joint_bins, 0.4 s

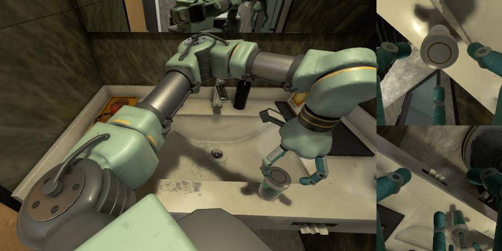R joints 116 42 -94 104 -110 121 61, 458 -205 215, 1 0 -100, -78 63 -1, 79, tips 0 -48 147, 41 23 146, -41 24 147. L joints 101 27 -85 113 -117 117 81, 421 78 136, 0 0 -100, 84 54 0, 80, tips 0 48 147, 41 -24 146, -41 -24 147. Torso joints 253. Base. Head 48 42. Camera 82 61 495, 50 55 -67, 74 -67 0

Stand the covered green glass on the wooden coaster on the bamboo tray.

128 128 128 128 128 128 128 144 128 128 128 128 128 128 128 128 128 116 129 123 132 119 120 134 143 128 128 128 128 128 128 128 128 128 128 128 128 128 128 128
